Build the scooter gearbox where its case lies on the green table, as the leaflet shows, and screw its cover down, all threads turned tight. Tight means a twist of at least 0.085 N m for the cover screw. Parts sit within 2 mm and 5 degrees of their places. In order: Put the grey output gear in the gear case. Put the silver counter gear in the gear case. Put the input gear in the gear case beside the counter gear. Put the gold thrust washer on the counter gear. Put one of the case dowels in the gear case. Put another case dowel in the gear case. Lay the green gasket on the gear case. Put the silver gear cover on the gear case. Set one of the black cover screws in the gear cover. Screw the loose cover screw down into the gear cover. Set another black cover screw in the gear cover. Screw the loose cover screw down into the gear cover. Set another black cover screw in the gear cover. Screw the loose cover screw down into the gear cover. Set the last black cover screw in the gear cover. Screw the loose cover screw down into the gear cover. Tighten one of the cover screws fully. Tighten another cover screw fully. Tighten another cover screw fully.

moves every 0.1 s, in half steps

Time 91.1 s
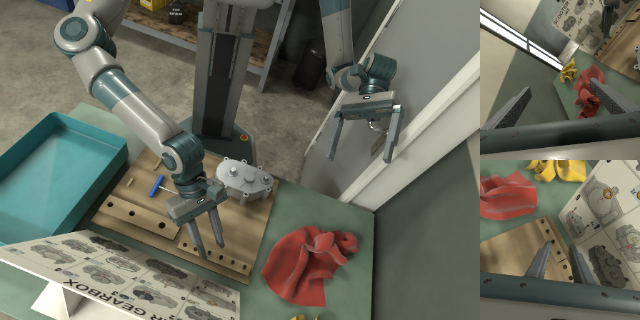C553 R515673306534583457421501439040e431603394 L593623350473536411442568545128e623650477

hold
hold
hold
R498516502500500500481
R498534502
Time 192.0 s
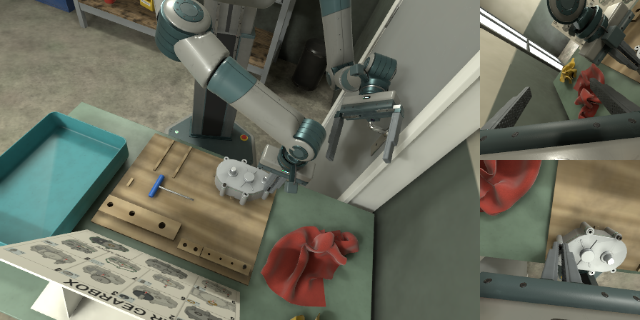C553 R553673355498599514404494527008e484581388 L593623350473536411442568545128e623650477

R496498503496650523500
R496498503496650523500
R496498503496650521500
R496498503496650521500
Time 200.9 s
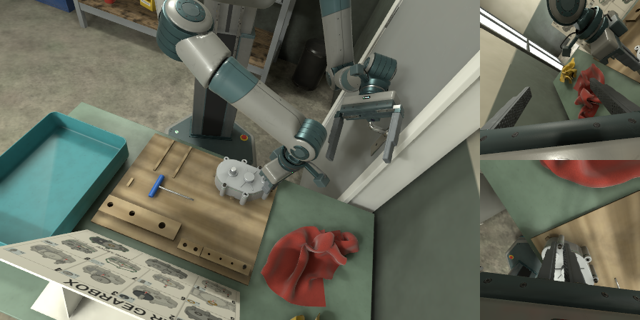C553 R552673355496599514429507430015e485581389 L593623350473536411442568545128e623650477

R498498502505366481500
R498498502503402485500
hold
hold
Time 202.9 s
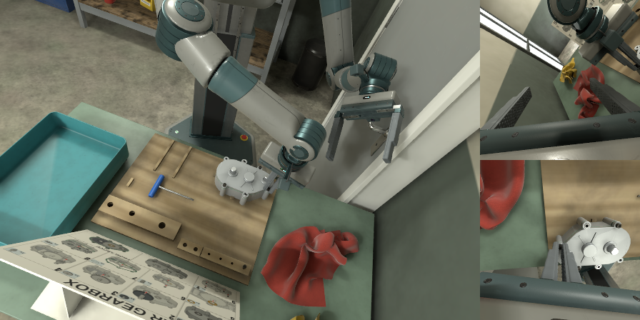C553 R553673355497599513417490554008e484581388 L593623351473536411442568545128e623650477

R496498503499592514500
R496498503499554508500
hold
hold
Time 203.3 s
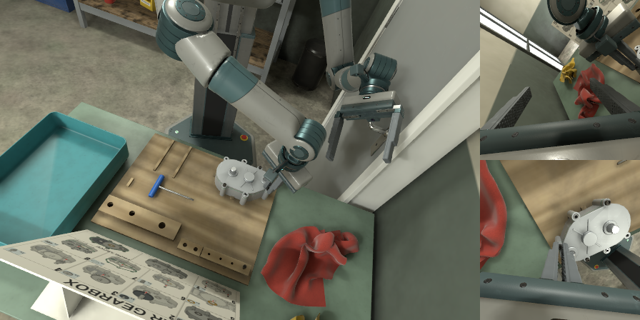C553 R553673355497599514438488578008e484581388 L593623350473536411442568545128e623650477

hold
hold
R496498503500500502513
hold
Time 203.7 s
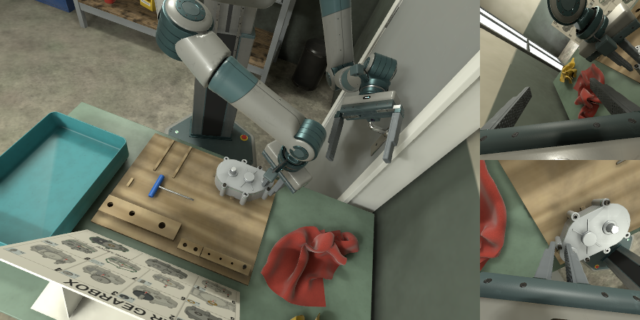C553 R552673355497599514439487578021e484581388 L593623350473536411442568545128e623650477

hold
hold
R496486503
R496470501500498500500
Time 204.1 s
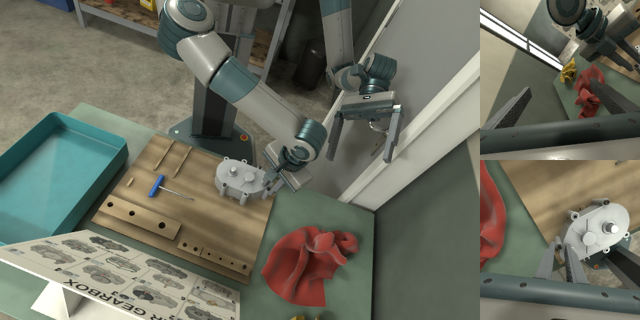C553 R552672355496599514439487578021e485581389 L593623350473536411442568545128e623650477

R492456487494488499500
R486452468486472499500
R476462435473446497500
R466476402460420495500
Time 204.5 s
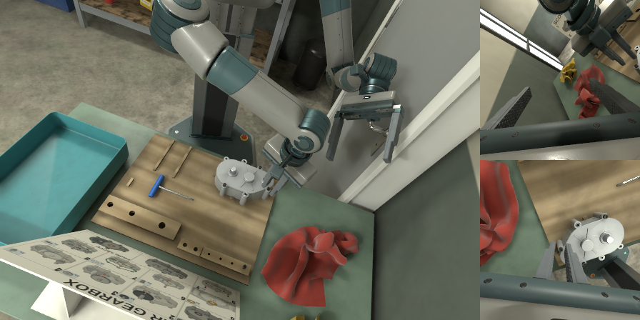C553 R550666349496600504426494567021e482576387 L593623351473536411442568545128e623650477

R461486377452400494500
R459492365446388495500
R461492361444384494500
R463492362442384494500
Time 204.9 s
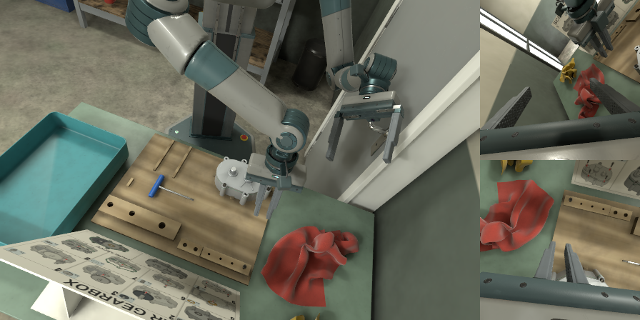C553 R544665327505597476401508512021e472572384 L593623350473536411442568545128e623650477

R466492368444388494500e411506490
R468492378446394494500e416510495
R472496389450402495500e431518500
R475510407456416494500e452538503
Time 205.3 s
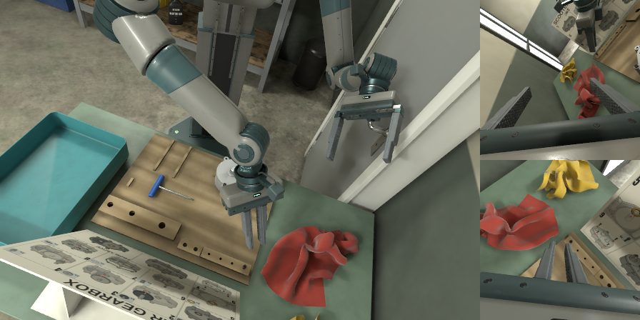C553 R540664308527587459411506454021e459572382 L593623350473536411442568545128e623650477

R481528426464432494500
R485544452477456496500
R489550474485474497500
R494542489
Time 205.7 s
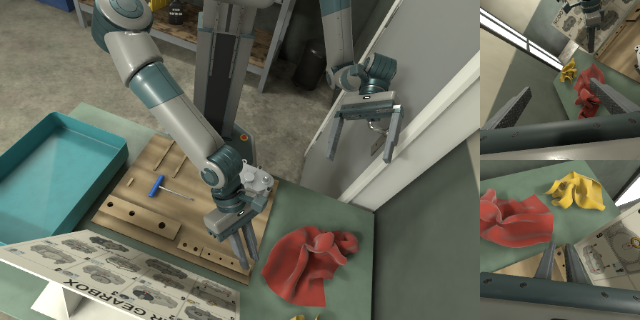C553 R538670300539581457426501433021e456581384 L593623350473536411442568545128e623650478

R498532498
hold
hold
hold
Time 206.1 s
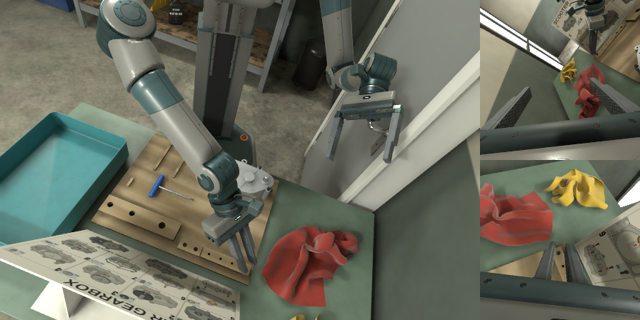C553 R538674299541580456427500432021e457585385 L593623351473536411442568545128e623650478

hold
hold
hold
R497498507
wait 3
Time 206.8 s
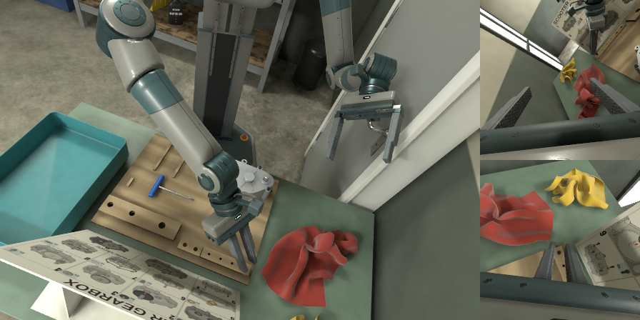C553 R538675299541580456427500432021e456585385 L593623350473536411442568545128e623650478

R498500502
R498514502
R499532504
R497536505
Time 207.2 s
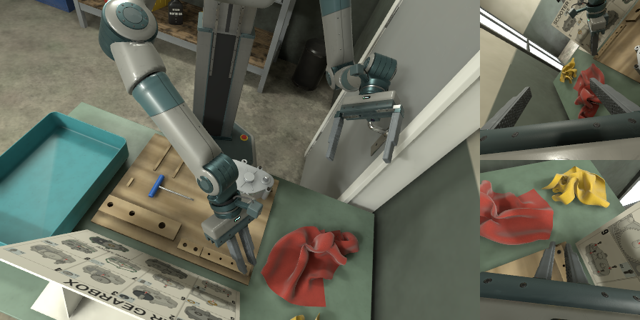C553 R538678299541580457427500432021e457586385 L593623351473536411442568545128e623650478

R497530505
hold
hold
hold
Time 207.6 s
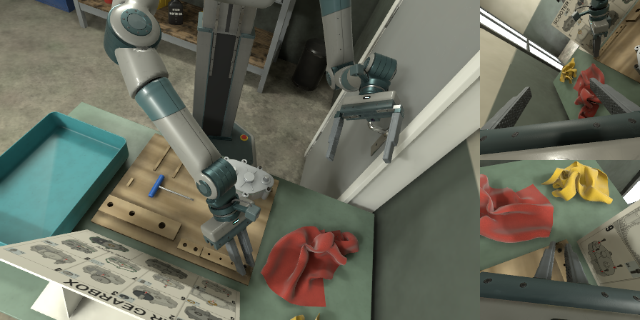C553 R538681299541580457427500432021e459589386 L593623350473536411442568545128e623650478

hold
R499498504500500500479
hold
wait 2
R496494503
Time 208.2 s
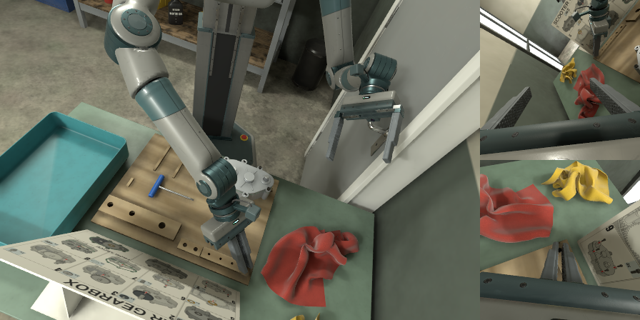C553 R538681299540580457427500432008e459589386 L593623351473536411442568545128e623650478

R496490503
R496484503
R499476504
R499462504
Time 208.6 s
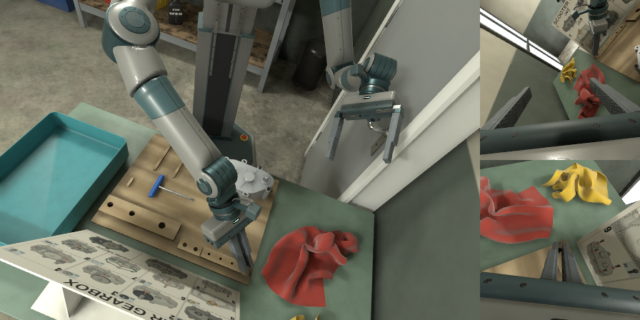C553 R538679299540580457427500432008e458588386 L593623350473536411442568545128e623650478

R499444504
R497424507
R496406513
R490408534
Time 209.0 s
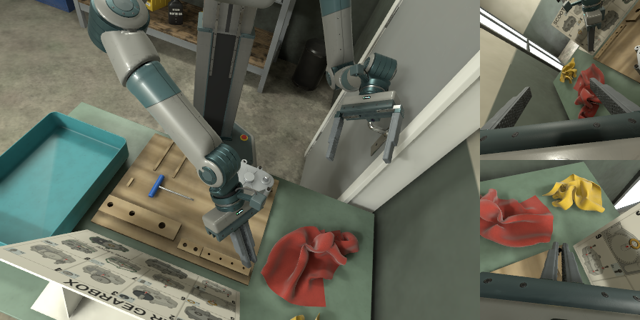C553 R538667300540580456427500432008e454581384 L593623350473536411442568545128e623650478

R485424566500498500500
R477450600500496500500
R472474627502492500500
R469488642502492500500e410478508
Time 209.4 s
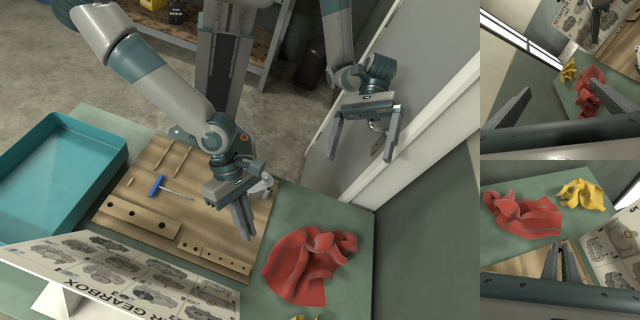C553 R535659315541580457428499431008e441570383 L593623351473536411442568545128e623650478

R468496650502492500500e411494514
R469500652502492500500e418502517
R469500652502492500500e422514520
R467502652502492500500e427522523
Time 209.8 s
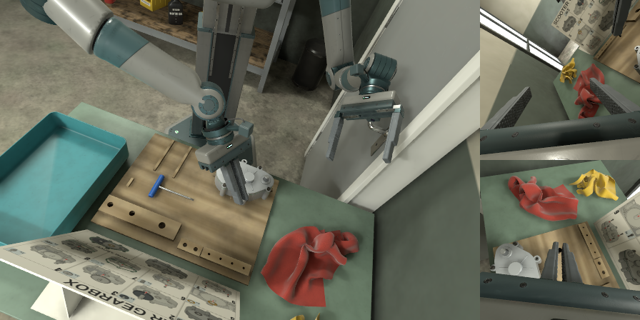C553 R530659338543580458431499428008e427570385 L593623351473536411442568545128e623650477

R467502652502492500500e431524525
R469500652502492500500e438528526
R469500652502492500500e446532526
R471504641e454536525
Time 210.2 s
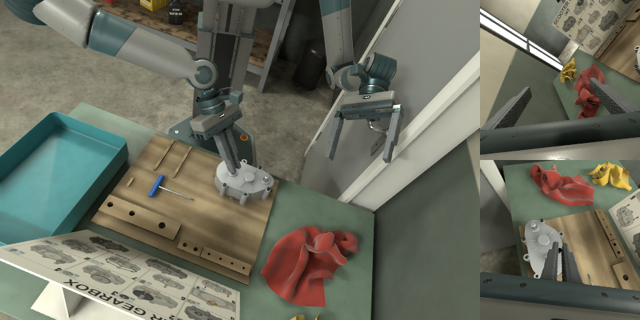C553 R525659361545580461434500425008e416574389 L593623351473536411442568545128e623650477

R474510627500494500500e462540523
R479522599e477540518
R487534565
R494538534
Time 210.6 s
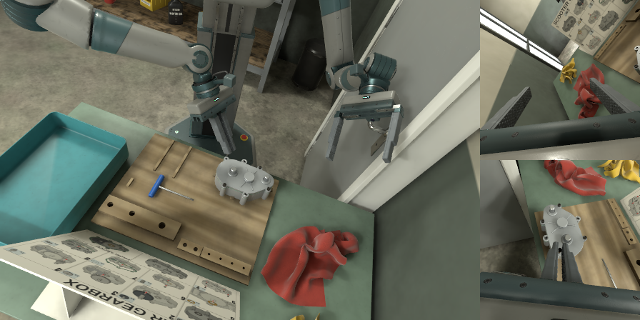C553 R522663376545580461435500424008e411581393 L593623351473536411442568545128e623650477

R497534515
R499522504
hold
R498502502
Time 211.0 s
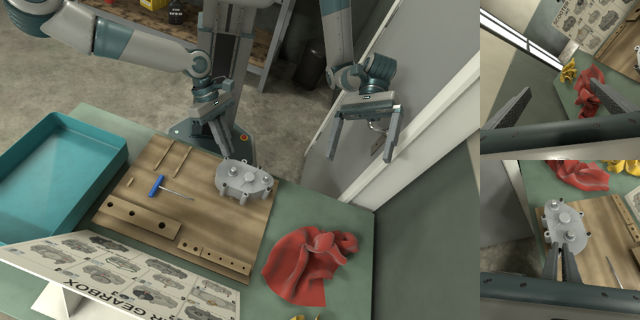C553 R521666377545580462435500424008e411585394 L593623350473536411442568545128e623650477

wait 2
R498500502
hold
R500504502
R500506502
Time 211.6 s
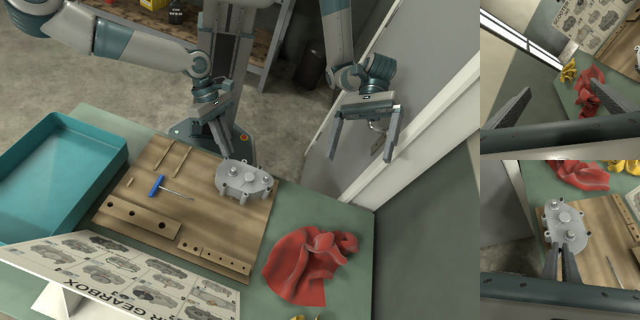C553 R521667377545580462435500424008e411585394 L593623350473536411442568545128e623650477

R500510502
R498510502
R498512502
R498512502
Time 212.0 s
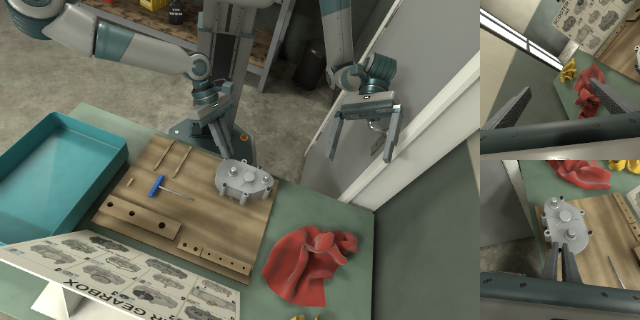C553 R521669377545580462436500424008e411586394 L593623350473536411442568545128e623650477

R498512502
R498510502
R498510502
R498510502
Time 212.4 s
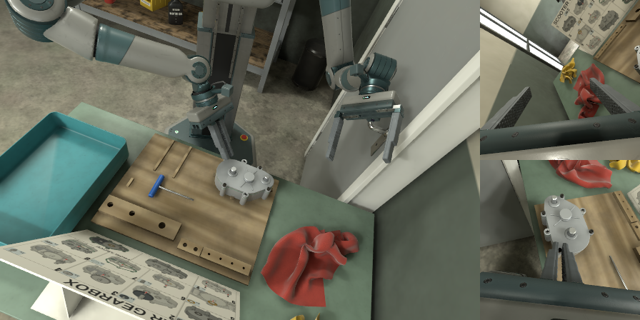C553 R521671377546580461436500424008e411588395 L593623350473536411442568545128e623650477

R498510502
Re506496497
R499502504
R498498502e500500500
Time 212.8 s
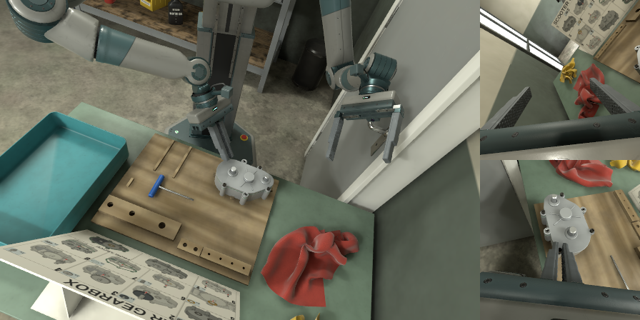C553 R521672377546580461435500424008e412588395 L593623350473536411442568545128e623650477

hold
hold
hold
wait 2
R499498504500500500510
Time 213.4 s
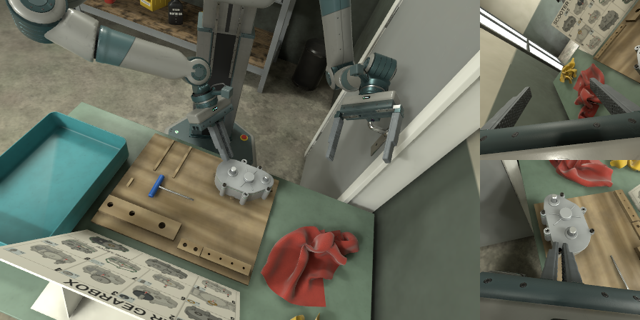C553 R521672377546580462436500424008e411589395 L593623350473536411442568545128e623650477

R499498504500498500508
hold
hold
R498498502503498504500
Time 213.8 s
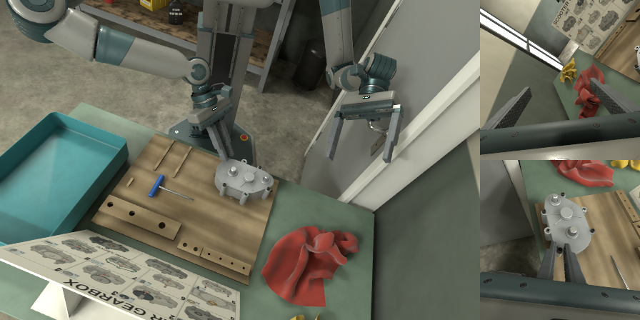C553 R521672377546580462436500423016e411589395 L593623351473536411442568545128e623650477

R498500502514486520500
R499498504525472536500
R496496503531462549500
R496494503533454557500e619372440
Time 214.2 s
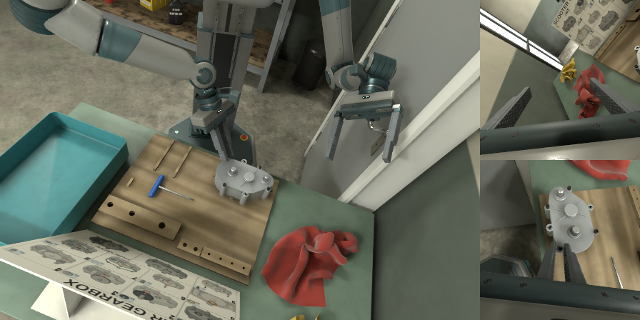C553 R521672378537589475445499416016e419577389 L593623350474536411442568545128e623650477

R495496505529442562500
R495496507526430564500e648428465
R497496509518410556500
R497496507509390541500
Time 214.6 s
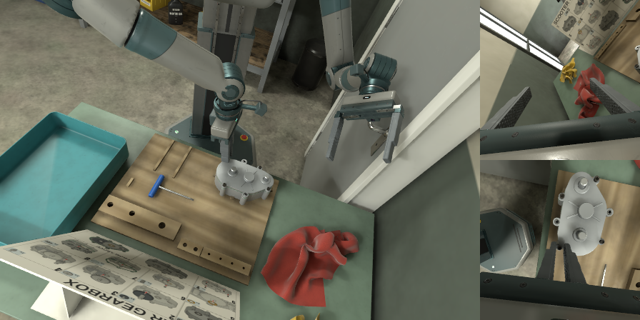C553 R521672378509599496478498402016e441562382 L593623350474536411442568545128e623650478

R497498505502372524500
R496498503500362510500e540486497
R496498503499358504500
R498498502498358500500
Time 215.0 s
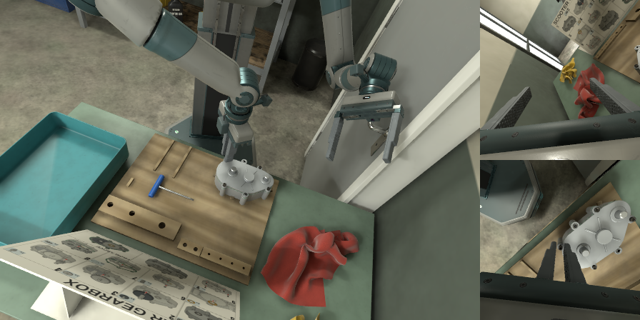C553 R520672378500600500548500412016e449559381 L593623350473536411442568545128e623650478

R498498502500358500500
R498498500500358500500
R498498500500358500500e510488498
R498498500500358500500
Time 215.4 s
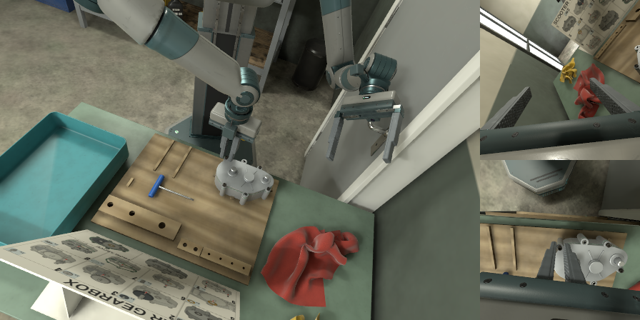C553 R520672378500600500593500462016e449558381 L593623351473536411442568545128e623650478

R498498502500358500500
R498498502500356500500
R498498502500356500500
R498498502500356500500e506494499
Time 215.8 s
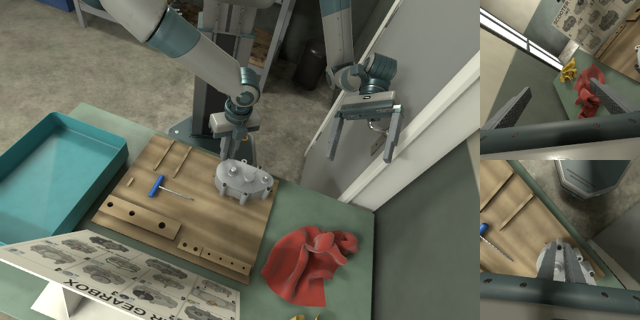C553 R521672378500600500592500539016e450556381 L593623350473536411442568545128e623650477

R498498502500358500500
R498498502500362500500
R498498502500398500500
R498498502500440500500
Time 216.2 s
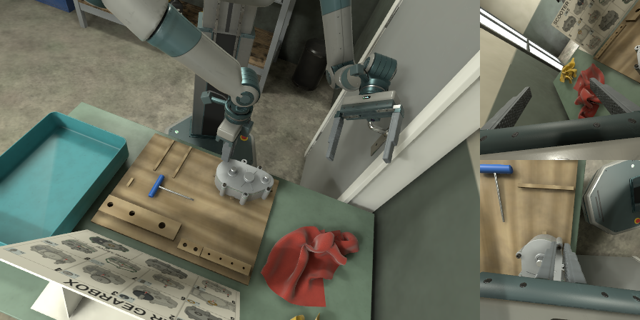C553 R521672378500600500533500595016e451555381 L593623351473536411442568545128e623649478

hold
hold
hold
hold
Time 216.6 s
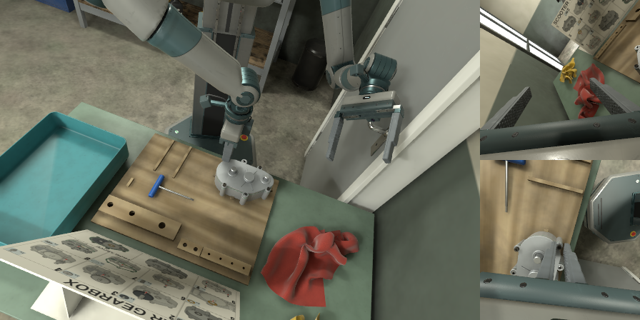C553 R521672378500600500523500597016e451555381 L593623350473536411442568545128e623649478

R496498501498546498484e498500500
R496498499498590498500
R496500499498630498500
R496500501500644500500e498510498
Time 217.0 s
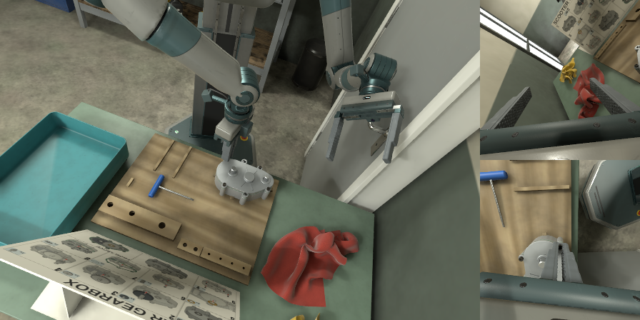C553 R521672378500600499556500583008e451555381 L593623350473536411442568545128e623650478

R496500501500648500500
R496500503500650500500
R496500503500650500500e498508498
R496500503500650500500
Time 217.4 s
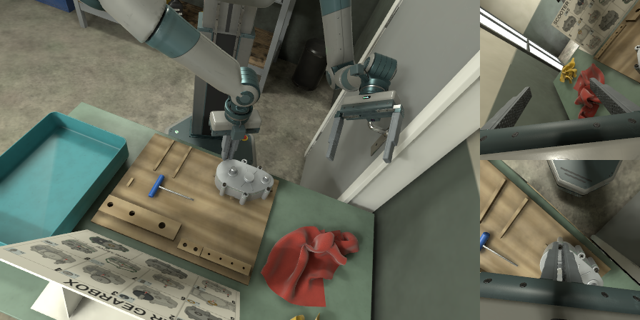C553 R520672378500600499596500526008e450557381 L593623351473536411442568545128e623650478

R496500503500650500500
R496500503500650500500
R496500503500650500500e498516500
R496500503500650500500
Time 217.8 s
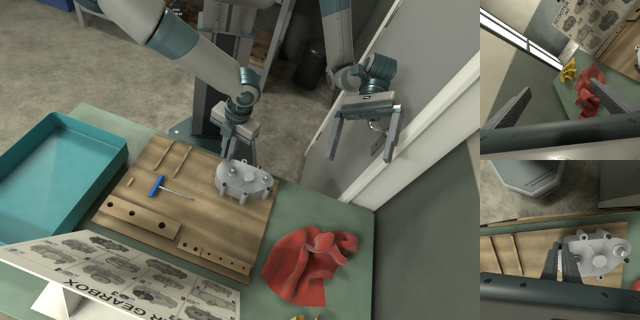C553 R520672378499600500579500439008e449558381 L593623350473536411442568545128e623650477

R496500503500650500500
R496500503500650500500e496516501
R496500503500650500500
R498500502500650500500
